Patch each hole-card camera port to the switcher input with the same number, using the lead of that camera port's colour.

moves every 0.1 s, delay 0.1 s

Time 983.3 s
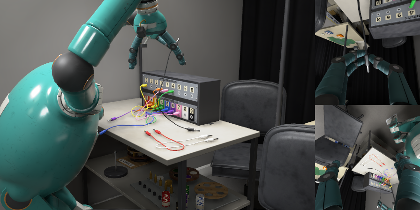C513 R498526490515594531404506527126t500425646i512574647m488574647e450527440 L515525639578557524471500596006t500510644i512487646m488487647e420505679

L488532517493496517500
L487536518492496519500
L487540518492495520500
L488542518492495520500
L490543519492495520500e509513508
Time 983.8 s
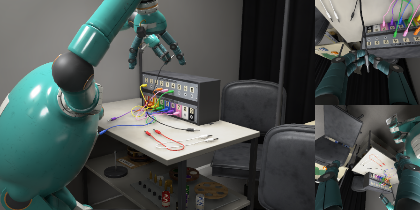C513 R498526490515594531404506527126t500425646i512574647m488574647e450527440 L508543647555581519463502593006t500510644i512487646m488487647e419509683

L493544519491495520500
L498545519491496520500
L502544519492496520500
L507541520493496519500
L513537522494496516500
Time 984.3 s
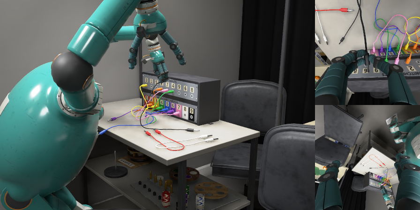C513 R498526490515594531404506527126t500425646i512574647m488574647e450526440 L504565656522597509456502590006t500510644i512487646m488487647e426516685

L517529521497498509500
L518522519499499503500
L516515516500500500500e513515500
L514511513e511524506
L510508508e510530509
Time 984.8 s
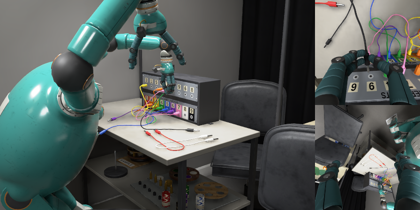C513 R498526490515594531404506527126t500425646i512574647m488574647e450527440 L512582668503600502451500587006t500510644i512487646m488487647e438523683

L506505506e507530509
L502503505500499500500e503520506
Le500506502
hold
hold
